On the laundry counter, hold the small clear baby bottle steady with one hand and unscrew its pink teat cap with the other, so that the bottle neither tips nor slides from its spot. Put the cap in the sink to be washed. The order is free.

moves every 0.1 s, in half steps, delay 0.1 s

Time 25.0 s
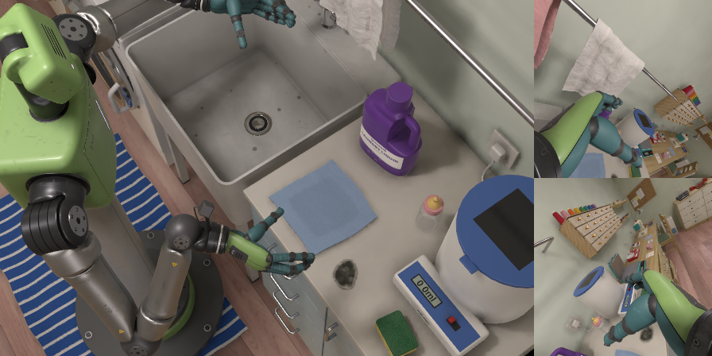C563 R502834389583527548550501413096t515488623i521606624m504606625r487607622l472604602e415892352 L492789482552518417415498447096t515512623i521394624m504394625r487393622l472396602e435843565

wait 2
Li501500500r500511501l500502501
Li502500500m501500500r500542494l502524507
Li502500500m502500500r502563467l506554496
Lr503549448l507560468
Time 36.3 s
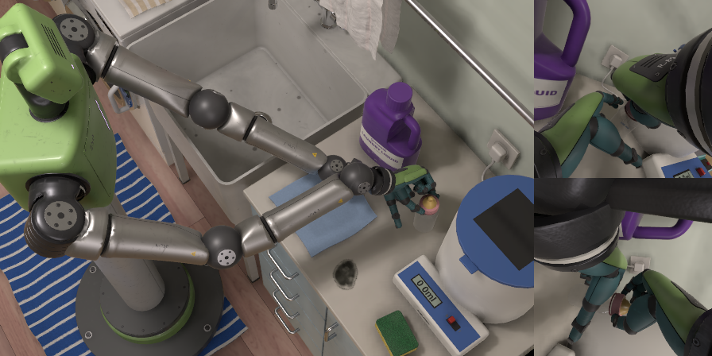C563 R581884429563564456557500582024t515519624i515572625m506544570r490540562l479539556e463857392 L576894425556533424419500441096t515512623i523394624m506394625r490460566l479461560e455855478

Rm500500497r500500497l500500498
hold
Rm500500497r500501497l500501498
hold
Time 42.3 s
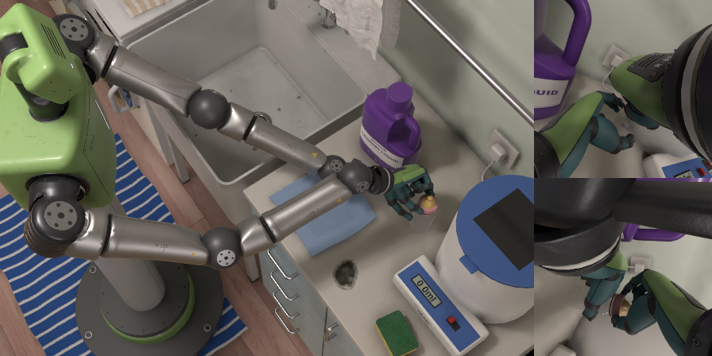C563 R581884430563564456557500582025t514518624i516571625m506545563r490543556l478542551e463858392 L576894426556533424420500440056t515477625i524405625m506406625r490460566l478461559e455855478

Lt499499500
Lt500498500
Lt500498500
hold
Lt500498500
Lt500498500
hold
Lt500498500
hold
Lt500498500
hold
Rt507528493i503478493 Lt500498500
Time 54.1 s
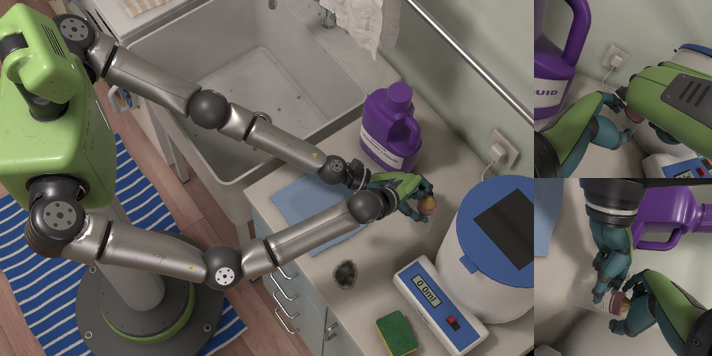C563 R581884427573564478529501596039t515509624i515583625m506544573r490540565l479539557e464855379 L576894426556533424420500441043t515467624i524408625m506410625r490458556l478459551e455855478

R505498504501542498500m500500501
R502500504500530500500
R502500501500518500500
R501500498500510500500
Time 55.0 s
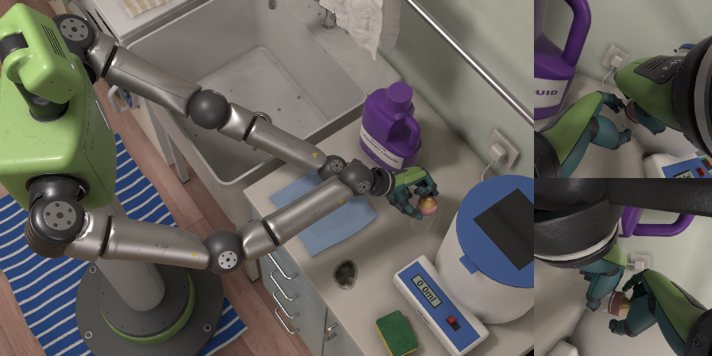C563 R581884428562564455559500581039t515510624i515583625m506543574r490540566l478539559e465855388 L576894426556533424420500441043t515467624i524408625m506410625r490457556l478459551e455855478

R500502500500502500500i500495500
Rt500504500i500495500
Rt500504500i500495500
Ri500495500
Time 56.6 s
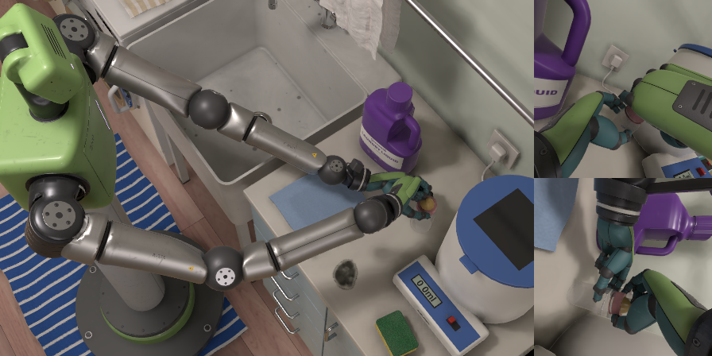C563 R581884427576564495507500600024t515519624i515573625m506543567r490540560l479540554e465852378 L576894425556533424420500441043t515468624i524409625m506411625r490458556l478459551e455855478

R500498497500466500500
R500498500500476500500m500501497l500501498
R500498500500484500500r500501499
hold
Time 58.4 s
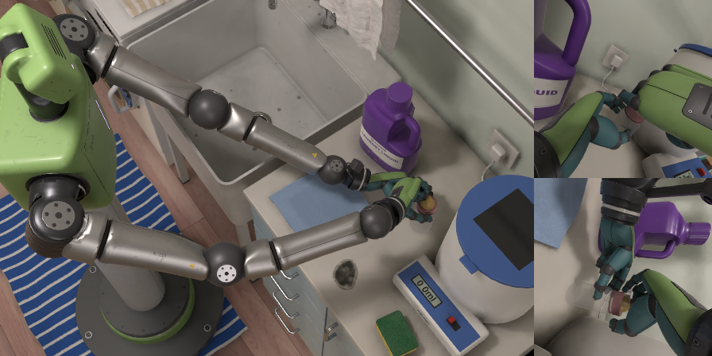C563 R581884427576565495506500600038t515510624i515583626m506543570r490541561l478540554e466850379 L576894426556533424420500441043t516467624i524409625m506411625r490457556l478459551e455855478

R501502508500550500500r500500502l501499503
R502500507500550500500m500501502r500500502
R503498505501548498500r500500502
R503498505501544498500r500500502l500500502e504500535
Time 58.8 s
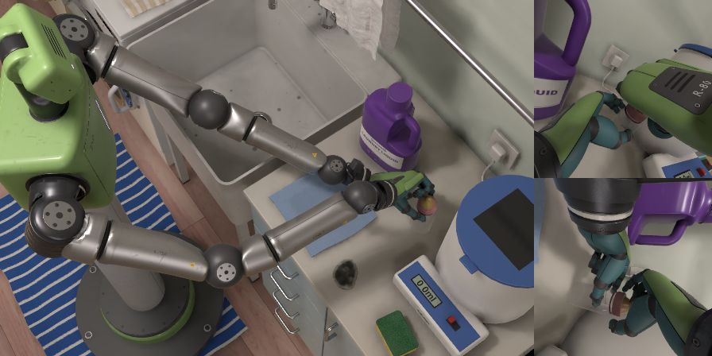C563 R581884428570564469541500591039t515509624i515584626m506544574r490540564l479539558e465853380 L576894426556533424420500441043t516467624i524409625m506411625r490458556l478459551e455855478

R503498503500532500500r500500502
R503498503498520499500
hold
hold
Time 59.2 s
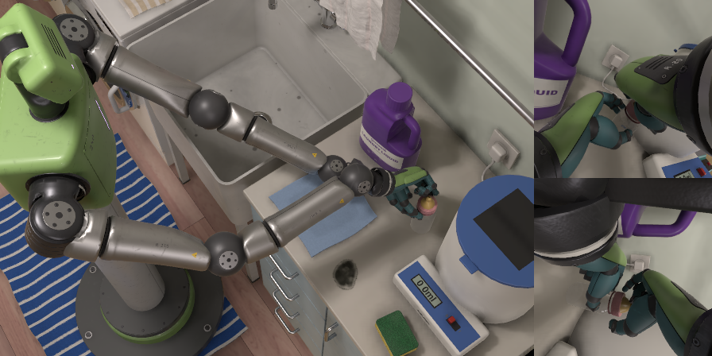C563 R581884428563564455558500581040t515509624i515584626m506544574r490540566l479539559e465853386 L576894426556533424420500441043t516467624i524409625m506411625r490457556l478459551e455855478

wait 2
Rt500503500i500497500
R500500500500502500500t500505500i500495500
hold
R500500500500502500500t500504500i500495500 Lt502477491m500511498
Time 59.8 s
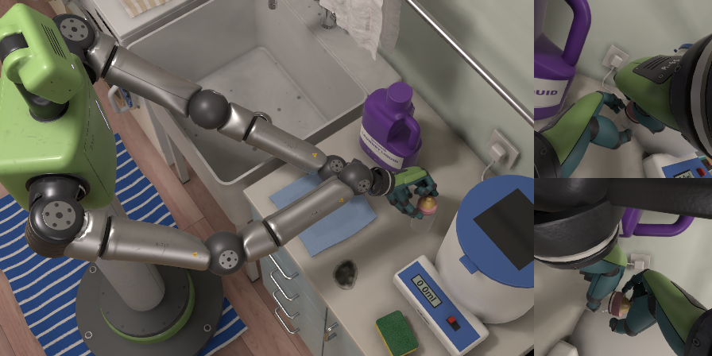C563 R581884428562564455559500581034t515513624i515580626m506544574r490540566l479539560e465853387 L576894426556533424420500441043t516467624i524409625m506411625r490457556l478459551e455855478

Rt500503500i500495500
Rt500503500i500495500
R500500500500496500500t500504500i500494500
R498500499500490500500t500504500i500494500
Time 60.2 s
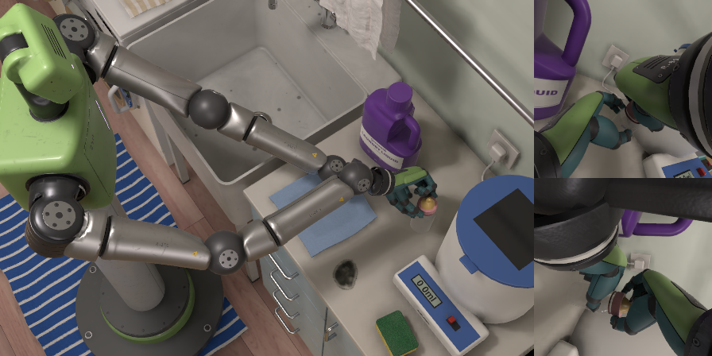C563 R581884428562564454559500581028t515516624i515575626m506544574r490540566l479539560e465853387 L576894426556533424420500441043t515467624i524409625m506411625r490458556l478459551e455855478

R498500496500480500500t500501500i500498500
R498500496502470501500t500507499i501492498m500500499r500500499l500501499
R497500495500462503500t501513498i502486497m500500497r500500497l501500497
R497500495500458500500t501517497i502482496l501500497
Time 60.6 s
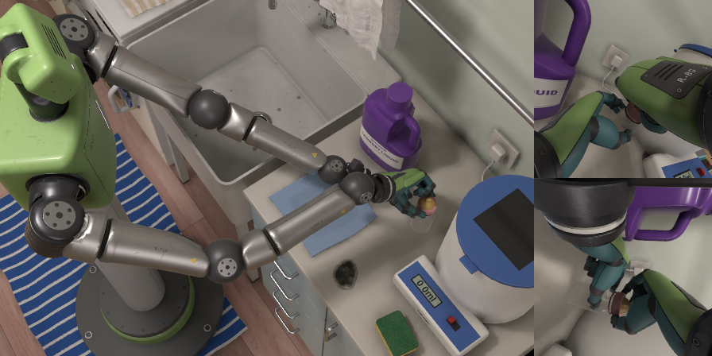C563 R581884428568564466545500589026t515518624i515573625m506544573r490540565l479539559e465853382 L576894426556533424420500441043t515468624i524409625m507411625r490457556l478459551e455855478

R497500495500458500500m500500497r500500497l501501497
R497500495500456500500t501518497i502482496m500500497r500500497l501500497
R498500493502456501500m500500497r500500497l500500498
R498500493502456501500m500500497r500500497l500500498
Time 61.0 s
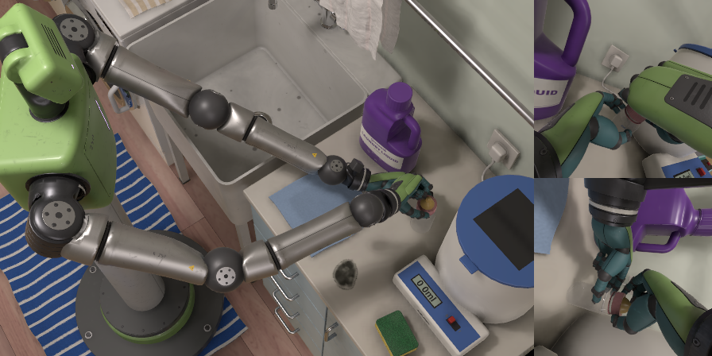C563 R581884427576564488515501599025t515519624i515573625m506544569r490540561l479539555e465851377 L576894425556533424420500441042t515468624i524409625m507411625r490457556l478459551e455855478

R498500496500460500500
R500498497501466498500m500500497r500501497l500501498
R501498498501476498500
R500498500500484500500m500500497l500501498
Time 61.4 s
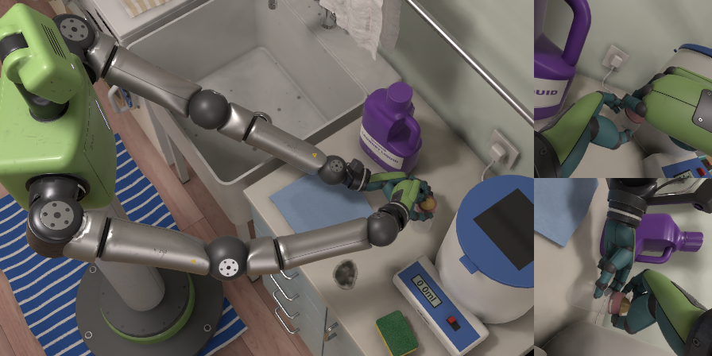C563 R581884426576564509488499599025t515519625i515573625m506544566r490541558l479540553e467847381 L576894426556533424420500440042t515468624i524409625m507411625r490457556l478459551e455855478

Rm500501498r499501499l500501499
hold
hold
Rt501513498i502486497r500501499
Rt500504499i500495499r501500500
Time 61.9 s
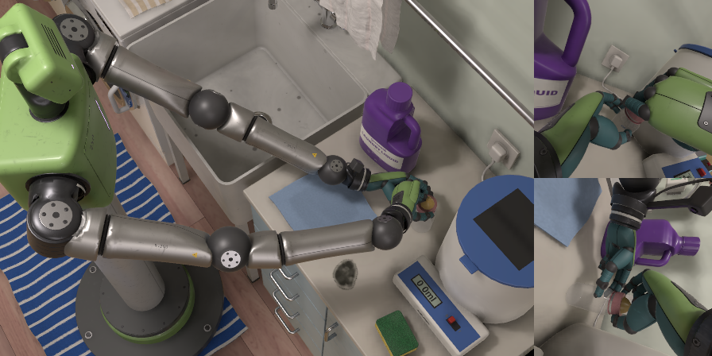C563 R581884427575564513484500599025t515518625i515573626m506545563r490542556l478541551e469843385 L576894426556533424420500440042t515467624i524409625m507411625r490458556l478459551e455855478

R500500500t500499500i500501500
R500500500500502500500t500499500i500501500r500499500
R500500500500508500500t500499500i500502500
R500500500500514500500t500498500i500502500
R502500501500526500500t500495500i500506500m500499502r500500502l500499501
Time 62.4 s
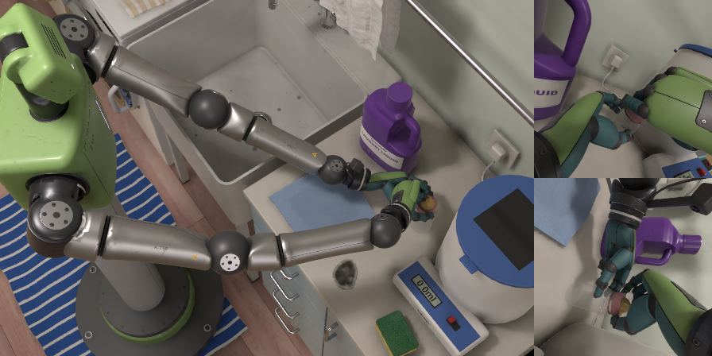C563 R581884427576564510487500599029t515516625i515575626m506545563r490541556l478541551e468844384 L576894426556533424420500440042t515467624i524409625m507411625r490457556l478459551e455855478

R502502504497538500500t500493500i500509500m500499505r500500504l500500503
R499504507499546502500t500495500i500507500m500499507r500501505l500499503
R501502508500550500500m500499507r500499505l501497504
R502500507501552498500m500500505r500499505l501498503
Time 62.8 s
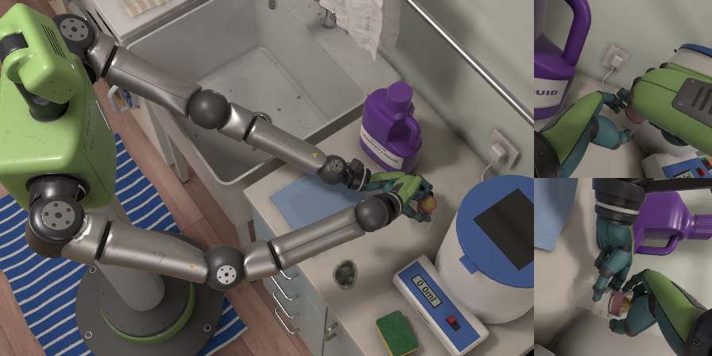C563 R581884427575565487516501599039t515510625i515584626m506543569r490541561l478540554e466850377 L576894426556533424420500441042t515467624i524409625m507411625r490457556l478459551e455855478

R503498508501552498500m500500503l501499503
R505498507501550498500
R505498504501544498500m500500501r500500501l500500502
R502498501500532500500
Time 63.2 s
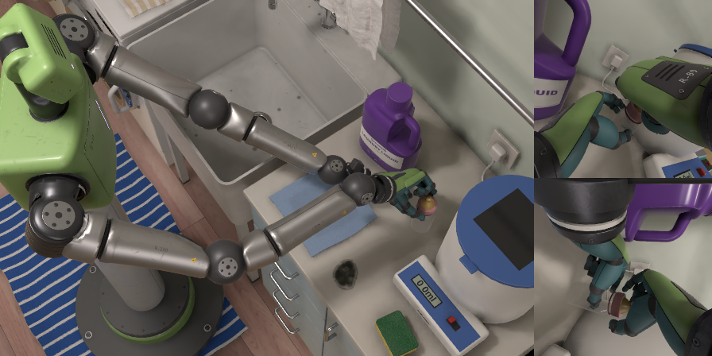C563 R581884428567564462550500587039t515509625i515584626m506543573r490540565l479538558e465852381 L576894426556533424420500441042t515467624i524409625m507411625r490457556l478459551e455855478

R500500500500520500500
R501500498498510499500l500501501
hold
R500500500
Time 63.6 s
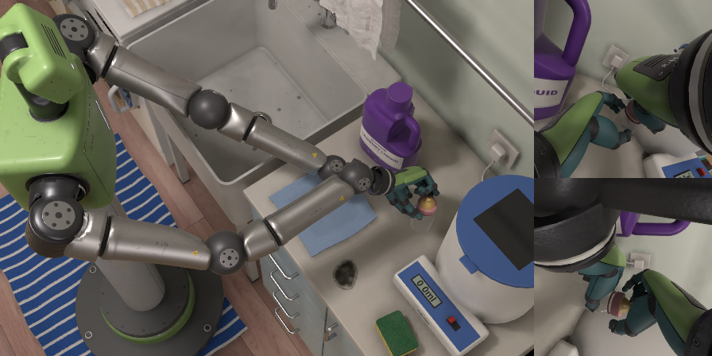C563 R581884428561564454560500580039t515509625i515584626m506543574r490540566l479539559e466852386 L576894426556533424420500441042t515467624i524409625m507411625r490457556l478459551e455855478

hold
Rt500502500i500498500
Rt500504500i500496500
R500502500502502501500i500495500
Rt500504500i500496500
R500500500500502500500t500503500i500495500
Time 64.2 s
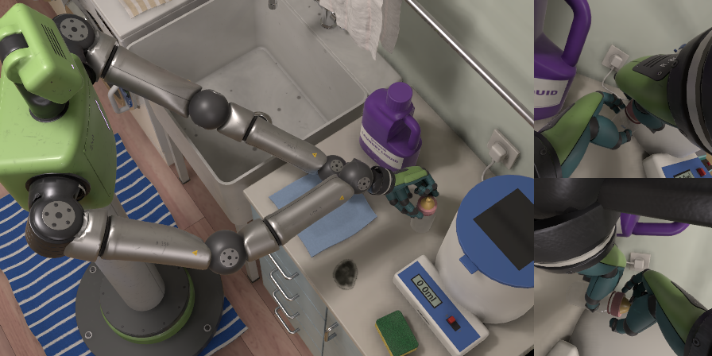C563 R581884428561564454561500579035t515512625i515580626m506543574r490540566l479539560e466852387 L576894426556533424420500441042t515467624i524409625m507411625r490457556l478459551e455855478

Rt500504500i500495500
Rt500504500i500494500
R500500500500496500500t500504500i500494500
R498500499500488500500t500500499i500498500
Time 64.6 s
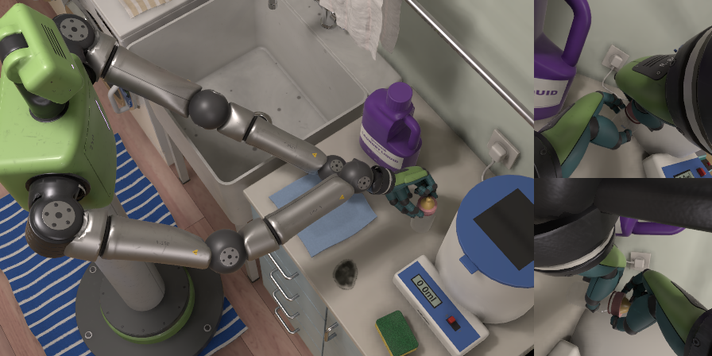C563 R581884428560564453562500579028t515516625i515575626m506543574r490540566l479539560e466852387 L576894426556533424420500441042t515467624i524409625m507411625r490458556l478459551e455855478

R498500496500478500500t501507499i501493499m500500499l500500499
R498500496500470500500t501513498i502487497m500500497r500500497l500500497 Lt504477491m499511499
R498500496500462500500t501518497i502482495l501500497
R497500495500458500500m500500497r500500497
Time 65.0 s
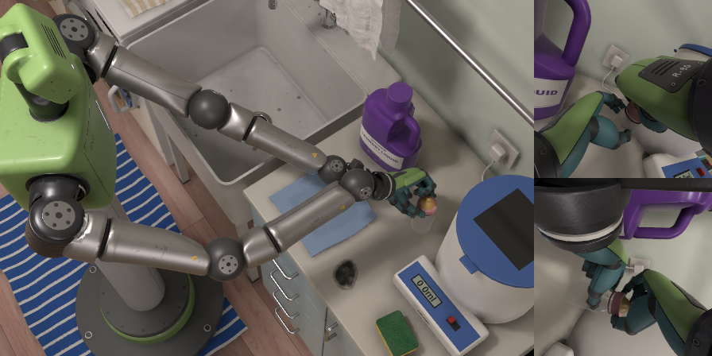C563 R581884428567564462549500587026t515518624i515573626m506543573r490540565l478539558e465852382 L576894426556533424420500441042t515467624i524409625m506411625r490457556l478459551e455855478

R497500492502456501500t501518497i502482496m500500497r500500497l501501498
R498500493502456501500m500500497l500500498
R498500493500456500500m500500497r500500497l500500498
R498498493500456500500m500500497r500500497l500500498
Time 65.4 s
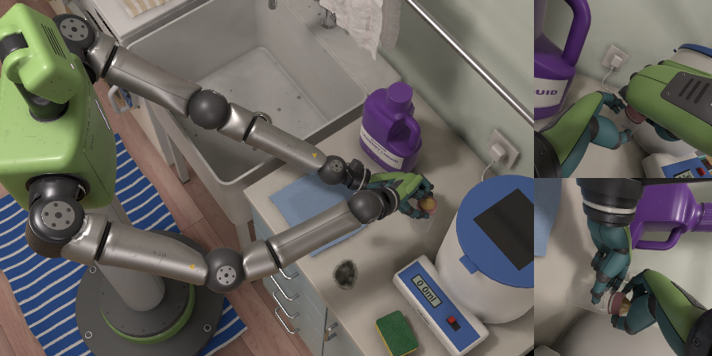C563 R581884427575564484520500598025t515518624i515573625m506543569r491540561l479540555e465850376 L576894425556533424420500441043t515468624i524409625m506411625r490457556l478459551e455855478

R498498496500458500500
R500498497500464500500m500500497r499501498l500501498
R498498499500474500500
R498500499500484500500
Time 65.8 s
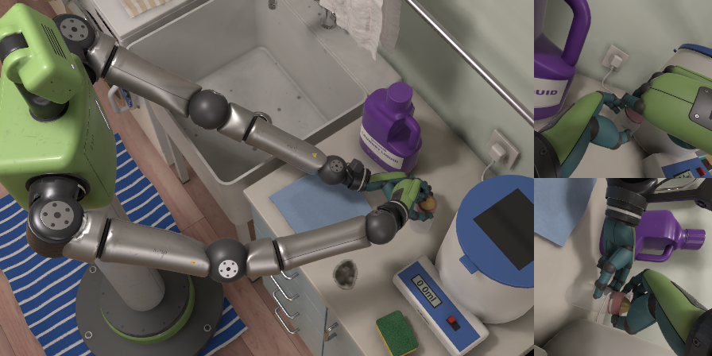C563 R581884427576564507491500600025t515518624i515573626m507544565r490540558l479540553e468846381 L576894425556533424420500441043t515468624i524409625m506411625r490457556l478459551e455855478

R500500500500492500500m500501499r500501499l500501499
hold
hold
Rm500501499r500502499
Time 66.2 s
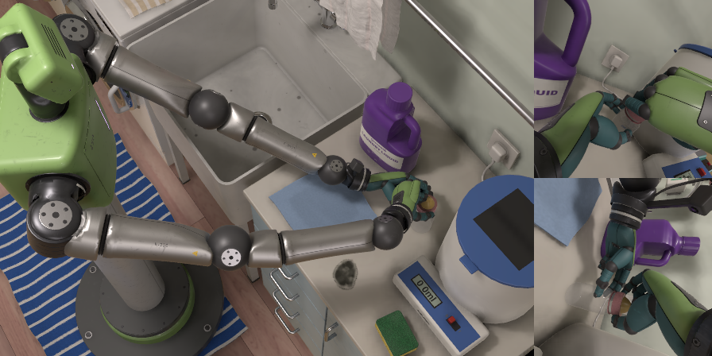C563 R581884427576564513483500599025t514518624i516573626m507544563r490541557l478541552e469842385 L576894426556533424420500440043t515468624i524409625m506411625r490458556l478459551e455855478

Rt502513498i501486497r500501499
Rt500504499i500495499m500499500r500499500
Rt500499500i500501500m500499501
R500500500500502500500t500499500
Rt500499500i500502500
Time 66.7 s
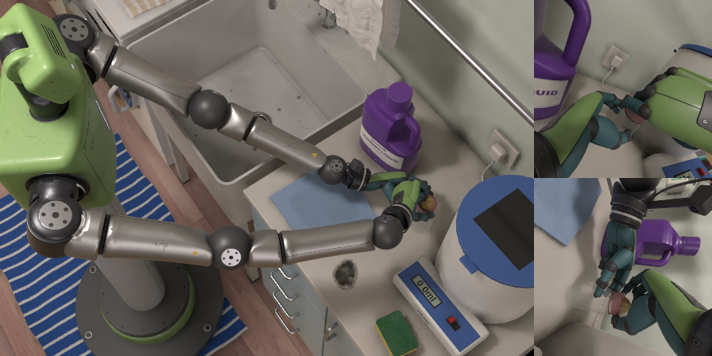C563 R581884427575564513483500599027t514517624i515574626m507544563r490541556l478542551e469842385 L576894426556533424420500440042t515468624i524409625m506411625r490457556l478459551e455855478

R501500498500508500500t500498500i500502500
R502498501500514500500t500495500i500506500m500500502r500500502l500499501
R500500503500526500500t501493500i500509500m500499506r500500504l500500503
R500502503500538500500t501495500i500507500m500500506r500501505l500499504 Lt502477491
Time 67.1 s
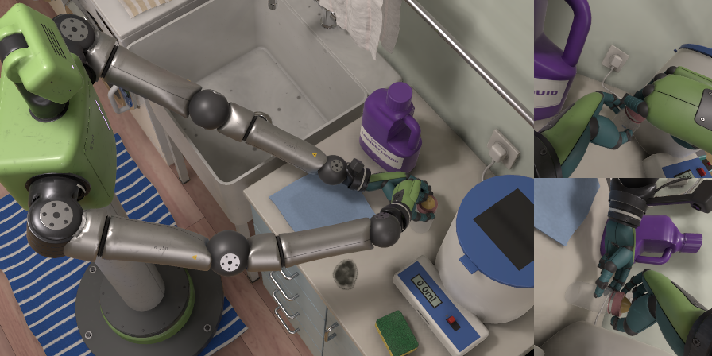C563 R581884427576564508489500599032t514514624i515577626m506544564r490541557l478541552e468845382 L576894426556533424420500440042t516467624i523409625m506411625r490457556l478459551e455855478

R499502507500546500500m500500506r500499505l500499502
R501500508500550500500m500500505r500499504l501498504
R501500508500552500500r500499503l501499504
R503500508500552500500m500500502r500500502
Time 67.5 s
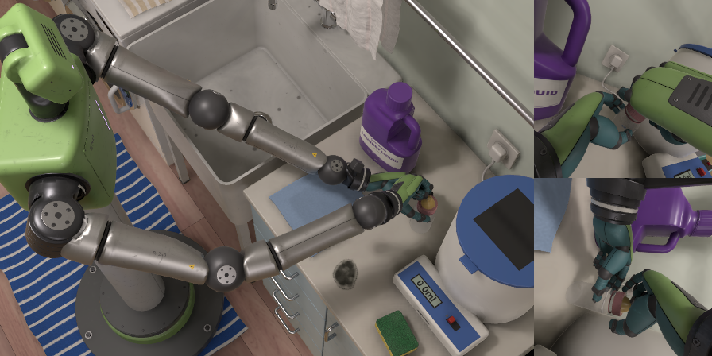C563 R581884427575565484521501598039t515509624i515584626m506544572r490540563l478540556e466850376 L576894426556533424420500441042t516467624i523409625m506411625r490457556l478459551e455855478

R505498507501548498500t500501500r500500502
R505498504501544498500l500500501
R503500503500532500500
R502500501498520499500
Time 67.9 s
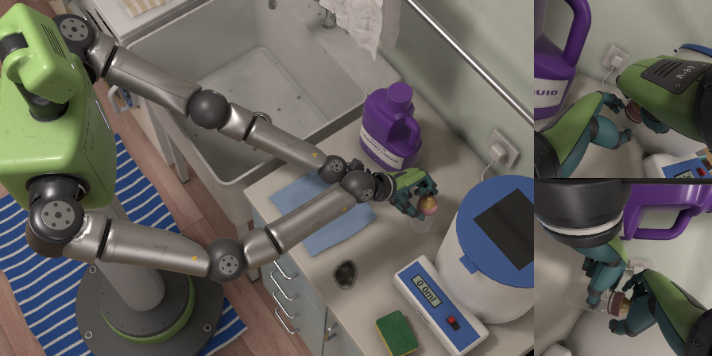C563 R581884428565564460553500585039t515510624i515584626m506543574r490540566l479539559e466851383 L576894426556533424420500440042t515467624i523409625m506411625r490457556l478459551e455855478

hold
R500500500500504500500 Lt501477491m501511499
R500500500
hold
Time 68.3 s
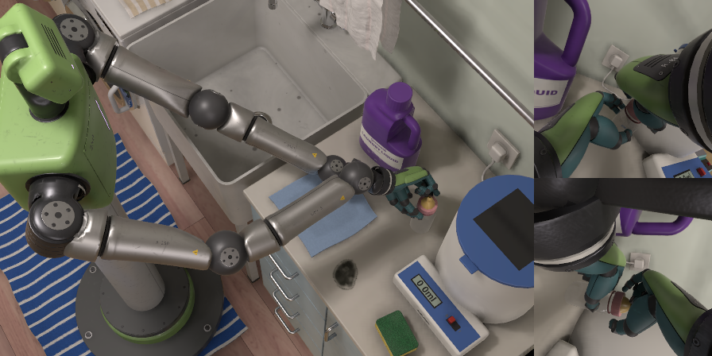C563 R581884428561564454560500580039t515510624i515584626m506543574r490540566l479539560e466851386 L576894426556533424420500441042t515467624i523409625m506411625r490457556l478459551e455855478

Rt500502500i500498500
Rt500504500i500496500
Rt500504500
R500502500500502500500t500504500i500496500
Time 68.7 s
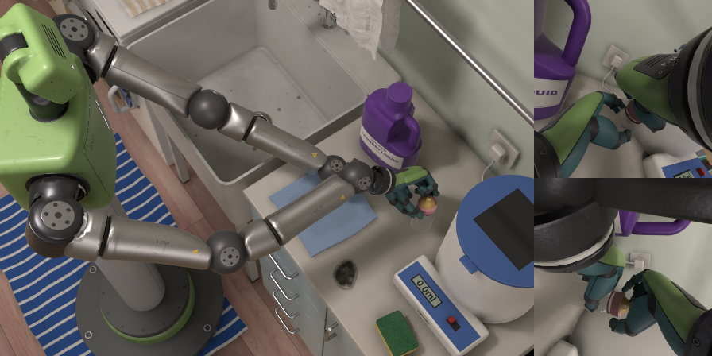C563 R581884428561564454561500580035t515512624i515581626m506543574r490540566l479539560e466851386 L576894426556533424420500441042t515467624i524409625m507411625r490457556l478459551e455855478

Rt500504500i500495500
Ri500495500
Rt500504500i500494500
R500498500500496500500t500504500i500494500
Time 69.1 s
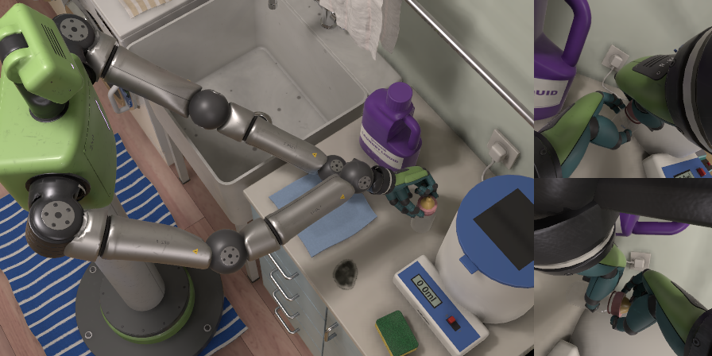C563 R581884428561564453561500579029t515516624i515576626m506543574r490540566l479539560e466851386 L576894426556533424420500440042t515467624i524409625m507411625r490457556l478459551e455855478

R500498500500490500500t500499500i500494500
R500500497500480500500t500505499i500494498
R498500496500470500500t500513498i501488497m500500497r500500497l500500497
R497500495500462500500t501520497i502484496l501500497
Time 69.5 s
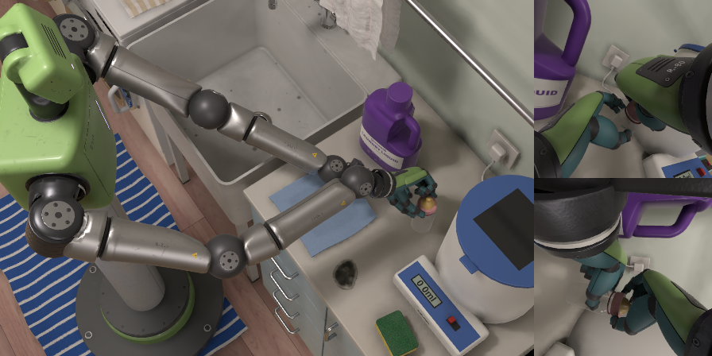C563 R581884428565564460552500585027t515516624i515572625m507544574r490540566l479539559e466851384 L576894426556533424420500441042t514467624i524409625m507411625r490457556l478459551e455855478

R497500495502456501500m500500497r500500497
R497500495502456501500i502483496m500500497r500500497l501501498 Lt503477492
R497500495500456500500i502482496m500500497r500500497l501500498
R497500495500454500500m500500497r500500497l500500498
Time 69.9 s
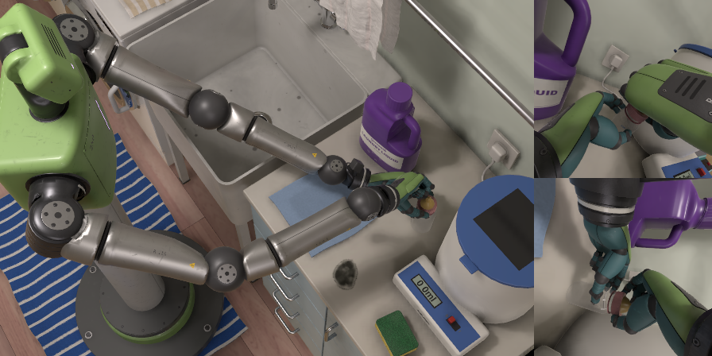C563 R581884427574564481524500597025t515519624i515572625m507544569r490540562l479540556e466849376 L576894426556533424420500440043t514467624i524409625m507411625r490457556l478459551e455855478

R498500493502454501500t501517496m500500497r500500497l500500498
R500498494500458500500 Lt504476491i499513500m499512499
R500498497500464500500m500500497r500501498l500501498
R498498499501474498500
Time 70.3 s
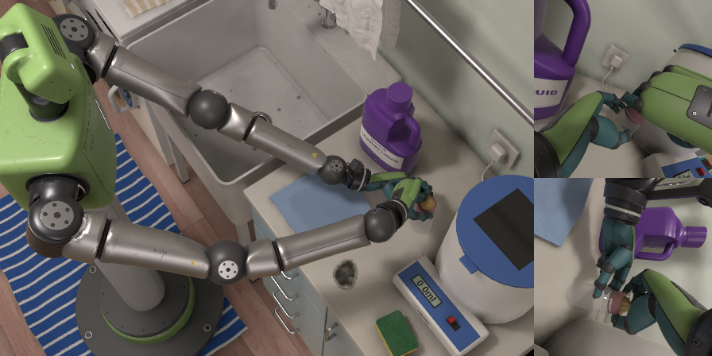C563 R581884426576564505493500600024t515519624i515573625m507544566r491540559l479540553e467847379 L576894425556533424420500441042t515468624i524409625m507411625r490457556l478459551e455855478

R499498502501484498500
Rt501517497m500501498r499501499l500501499
R500498500
hold
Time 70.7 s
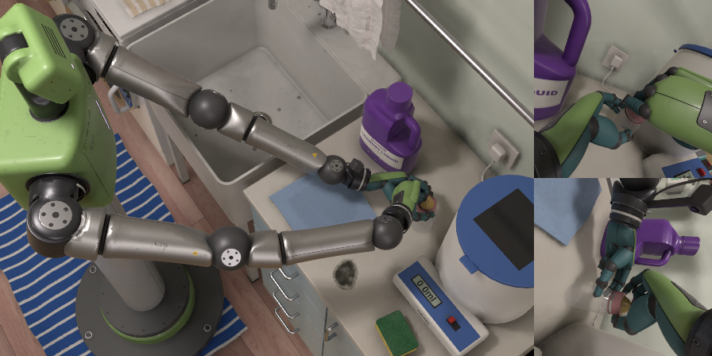C563 R581884427576564513484500599025t515518624i515572625m507545563r490541557l478541552e469842385 L576894426556533424420500440042t515468624i524409625m507411625r490457556l478459551e455855478

Rr500501499
Rt501513498i502487497
Rt500504499i500495499
Rt500499500i500501500r500499501
R499500502t500499500i500501500
R499500502500502500500t500499500i500502500
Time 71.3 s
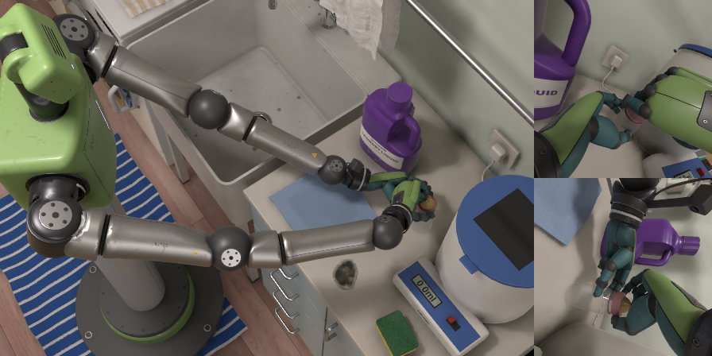C563 R581884427576564513484500599028t515517624i515574625m507545562r490541557l478542551e469842385 L576894426556533424420500440042t515468624i524409625m507411625r490457556l478459551e455855478

R500500500500508500500t500498500i500502500
R502500501499514502500t500495500i500506500m500500502r500500501l500499501
R500500503499526502500t500492500i500508500m500499506r500500503l500499504
R500502506500538500500t500495500m500498507l500499503
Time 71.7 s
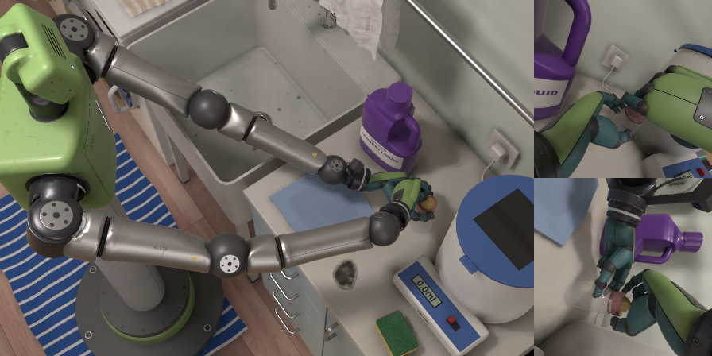C563 R581884427576565506492500600034t514513624i515579626m507545564r490541558l478541552e468845382 L576894426556533424420500440042t515468624i524409625m506411625r490457556l478459551e455855478

R499502507500546500500t501498500m500499507r500501505l501498503
R501502508500550500500m500500506r500499505l501498503
R501500508500552500500r500499505
R502498507501552498500r500500502l500500502
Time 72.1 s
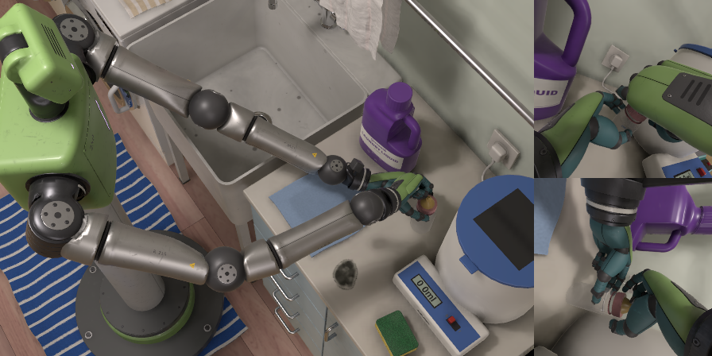C563 R581884427574564480525501597039t515510624i515583625m507543573r490540564l479539557e466849376 L576894426556533424420500441042t515468624i524409625m506411625r490457556l478459551e455855478

R503498505501548498500r500500501
R505498504501544498500r500500501l500500501
R504498501500532500500l500500501
R502500501500520500500l500500501
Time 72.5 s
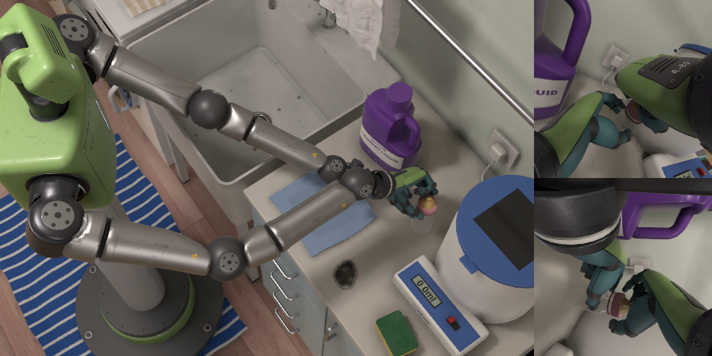C563 R581884428564564458555500583039t515510624i515583625m507543574r490540566l478539558e466850382 L576894426556533424420500441042t515468624i524409625m506411625r490457556l478459551e455855478

R500500500498510499500
hold
hold
Rt500503500i500497500
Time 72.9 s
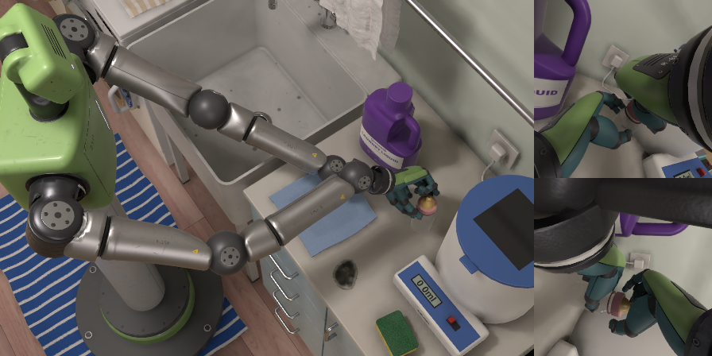C563 R581884428561564454560500580039t515510624i515583625m507543574r490540566l478539559e467850385 L576894426556533424420500441042t515468624i524409625m506411625r490457556l478459551e455855478

R502500501502502501500t500505500i500495500
Rt500505500
R500500500500502500500t499504500i500495500
Rt499504500i500495500
R500500500t500504500i500495500
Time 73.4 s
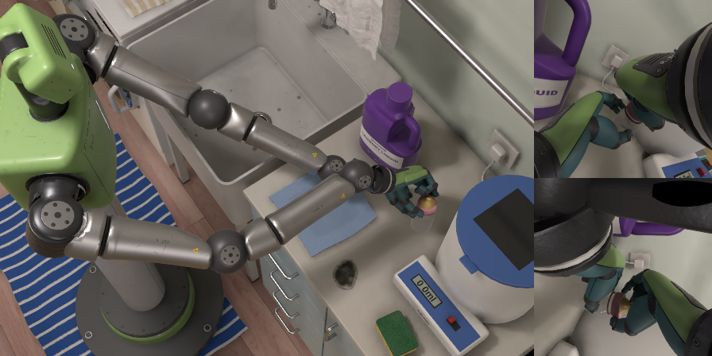C563 R581884428561564453561500579031t515515624i515578626m507543574r490540566l478539559e467850386 L576894426556533424420500441042t515468624i524409625m506411625r490457556l478459551e455855478

R500500500500496500500t500504500i500494500
R498500499500488500500t500499500i500499500
R498500496500478500500t501506500i501493499r500500499
R498500496500468500500t501513498i502487497m500500497r500500497l501501498
